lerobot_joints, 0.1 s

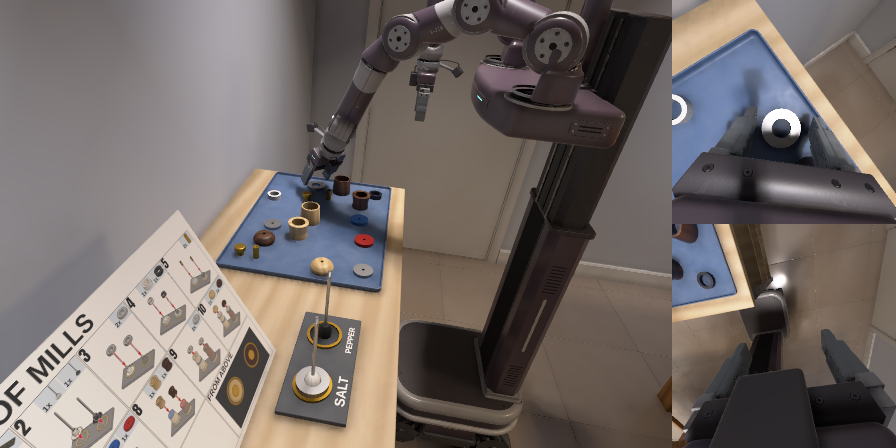R joints 7 11 42 129 -10 -2 3, 266 -213 1064, 0 1 -100, 0 -100 -1, 94. L joints -21 74 30 53 109 13 48, 549 -45 878, 35 -36 -87, -71 -70 0, 68. Torso joints 913. Base. Camera 347 1103 1431, 9 -85 -52, -98 -16 8
{"right_j1.pos": 6.8, "right_j2.pos": 11.1, "right_j3.pos": 42.0, "right_j4.pos": 128.5, "right_j5.pos": -9.6, "right_j6.pos": -1.6, "right_j7.pos": 2.7, "right_grip.pos": 100, "left_j1.pos": -20.6, "left_j2.pos": 74.1, "left_j3.pos": 29.9, "left_j4.pos": 52.8, "left_j5.pos": 109.2, "left_j6.pos": 12.9, "left_j7.pos": 48.4, "left_grip.pos": 72, "t1.pos": 912.7, "forward.pos": 0.0, "left.pos": 0.0, "turn_left.pos": 0.0}

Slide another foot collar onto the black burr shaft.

{"right_j1.pos": 6.8, "right_j2.pos": 11.1, "right_j3.pos": 42.1, "right_j4.pos": 128.5, "right_j5.pos": -9.6, "right_j6.pos": -1.6, "right_j7.pos": 2.7, "right_grip.pos": 100, "left_j1.pos": -20.7, "left_j2.pos": 77.1, "left_j3.pos": 28.9, "left_j4.pos": 50.4, "left_j5.pos": 109.2, "left_j6.pos": 12.8, "left_j7.pos": 48.6, "left_grip.pos": 72, "t1.pos": 912.8, "forward.pos": 0.0, "left.pos": 0.0, "turn_left.pos": 0.0}
